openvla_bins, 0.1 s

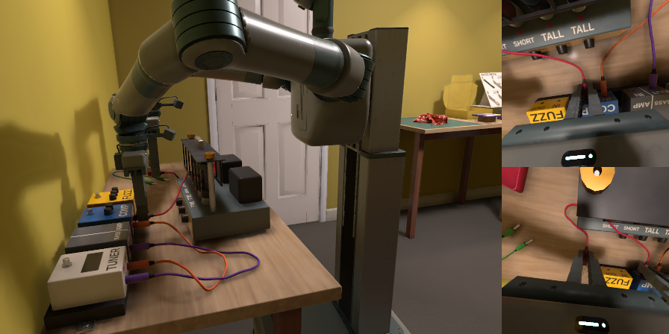R -283 14 1027, 3 97 26, 26 24 -93, 12. L -264 117 845, 4 96 27, 26 25 -93, 12. Base. Camera 377, -3 -96 -26

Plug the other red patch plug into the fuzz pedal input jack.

128 128 128 128 128 128 0 130 128 128 128 128 128 0 128 128 128
